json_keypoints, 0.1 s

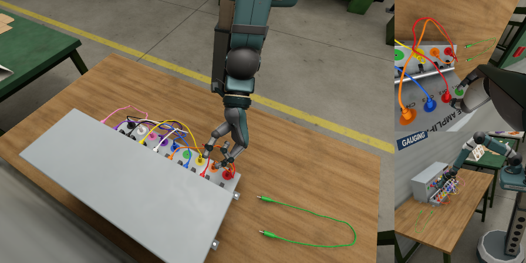R 728 99 1016, 82 -41 -40, 11 79 -60, 15, tips 16 26 124, 15 67 125, 7 44 68. Camera 929 135 1447, -51 -20 -83, -35 94 -1
{"arm": {"points": [629.6, 148.8, 1063.9, 726.0, 85.4, 1026.7, 729.9, 112.8, 1005.9], "thumb": [15.9, 25.9, 123.9], "index": [15.4, 67.4, 124.9], "middle": [6.6, 43.7, 68.0]}}

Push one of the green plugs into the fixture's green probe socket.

{"arm": {"points": [607.8, 147.3, 1078.0, 704.0, 83.3, 1040.9, 707.9, 111.7, 1019.4], "thumb": [15.4, 25.1, 123.9], "index": [14.6, 68.5, 125.7], "middle": [6.5, 43.4, 72.5]}}
